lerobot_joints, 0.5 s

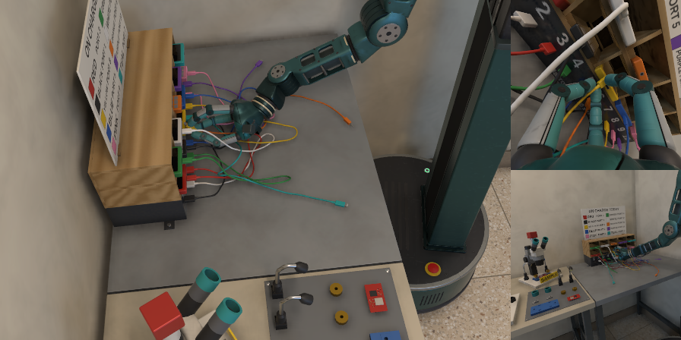R joints -15 8 59 84 -38 -31, 571 211 79, 94 33 -7, 32 -81 50, 11, tips 0 -9 153, 21 12 153, -7 4 152. Torso joints 726. Base. Camera 245 1081 1058, 13 -61 -78, -99 -14 -6
{"j1.pos": -14.8, "j2.pos": 7.5, "j3.pos": 59.1, "j4.pos": 83.6, "j5.pos": -37.9, "j6.pos": -31.4, "grip.pos": 8, "thumb_x.pos": 0.0, "thumb_y.pos": -9.3, "thumb_z.pos": 152.7, "index_x.pos": 21.3, "index_y.pos": 12.3, "index_z.pos": 152.8, "middle_x.pos": -6.8, "middle_y.pos": 3.9, "middle_z.pos": 152.2, "t1.pos": 725.7, "forward.pos": 0.0, "left.pos": 0.0, "turn_left.pos": 0.0}

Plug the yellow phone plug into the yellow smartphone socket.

{"j1.pos": -14.8, "j2.pos": 7.6, "j3.pos": 59.0, "j4.pos": 83.6, "j5.pos": -37.9, "j6.pos": -31.4, "grip.pos": 0, "thumb_x.pos": 0.0, "thumb_y.pos": -8.0, "thumb_z.pos": 152.1, "index_x.pos": 16.8, "index_y.pos": 9.8, "index_z.pos": 151.5, "middle_x.pos": -3.4, "middle_y.pos": 2.1, "middle_z.pos": 150.5, "t1.pos": 725.7, "forward.pos": 0.0, "left.pos": 0.0, "turn_left.pos": 0.0}
